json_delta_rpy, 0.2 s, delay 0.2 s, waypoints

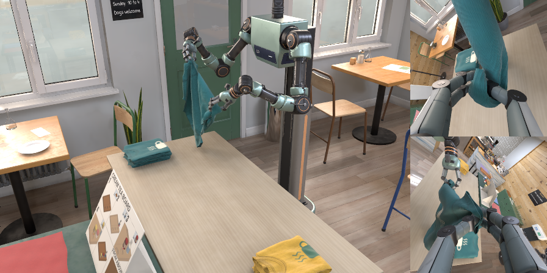R 540 -103 516, 38 83 -40, 71 2 71, 0, tips 0 -5 147, 12 4 147, -12 6 149. L 520 164 317, 47 -60 -65, -82 -3 -57, 2, tips 0 8 143, 12 -9 145, -12 -11 146. Base. Camera 1234 1840 1035, -33 -84 -43, -92 38 -4

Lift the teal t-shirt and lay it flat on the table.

{"right": {"position": {"x": -1.8, "y": -0.2, "z": -0.6}, "rotation": {"roll": 0.2, "pitch": 0.3, "yaw": 0.2}, "thumb": {"thumb_x": 0.0, "thumb_y": 26.8, "thumb_z": -16.3}, "index": {"index_x": 0.0, "index_y": -18.5, "index_z": -9.8}, "middle": {"middle_x": 0.0, "middle_y": -24.2, "middle_z": -12.9}}, "left": {"position": {"x": -0.5, "y": 0.9, "z": 0.5}, "rotation": {"roll": 0.0, "pitch": -0.3, "yaw": 0.0}, "grip": 0.00, "thumb": {"thumb_x": 0.0, "thumb_y": -17.2, "thumb_z": -9.3}, "index": {"index_x": 0.0, "index_y": 14.8, "index_z": -7.0}, "middle": {"middle_x": 0.0, "middle_y": 16.5, "middle_z": -7.3}}, "base": {"forward": -0.1, "left": 0.0, "turn_left": 0.0}}
